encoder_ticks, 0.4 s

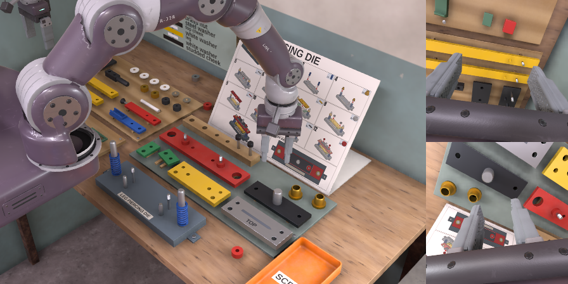R joints 18 45 27 73 0 36 -58, 496 -328 134, -1 0 -100, -64 77 1, 40. L joints 43 45 18 80 0 37 -43, 398 503 163, 0 0 -100, 0 100 0, 94. Torso joints 814. Base. Camera -303 -929 934, 56 56 -61, 71 -71 0
2251,2557,2357,2875,2050,2457,1392,40,2538,2560,2257,2954,2049,2470,1557,94,814,0,0,2048

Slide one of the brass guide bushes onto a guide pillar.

2316,2814,2242,2621,2045,2565,1331,40,2538,2559,2257,2954,2049,2470,1557,94,814,0,0,2048
